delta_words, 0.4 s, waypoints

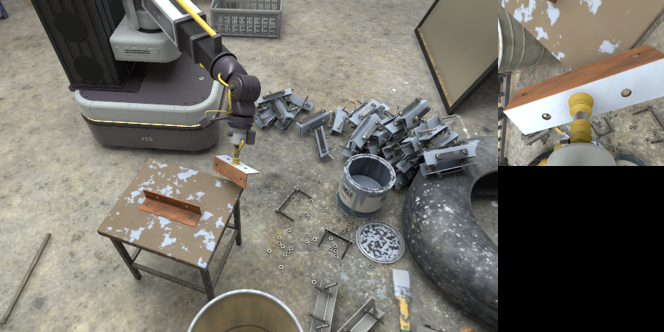R -42 700 604, -12 83 -54, -45 44 77, 0. Camera 1091, -1 76 65, 100 1 0

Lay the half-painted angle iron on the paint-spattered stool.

R left 81 near 23 tipnear 2 ccw 18 tipleft 21
